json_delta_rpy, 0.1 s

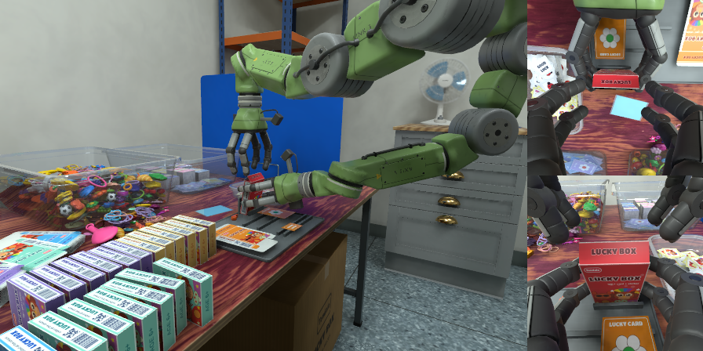R 546 -46 58, 97 -1 -26, -1 -100 0, 59, tips 18 -37 146, 18 38 146, -18 38 146, -18 -37 146. L 555 -47 125, -1 0 -100, 1 100 0, 68, tips 18 42 147, 18 -42 147, -18 -42 147, -18 42 147. Base. Camera 98 622 269, 52 -83 -20, -85 -53 1

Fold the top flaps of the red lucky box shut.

{"right": {"grip": 0.35}, "left": {"position": {"x": 0.4, "y": -0.2, "z": -1.9}}}
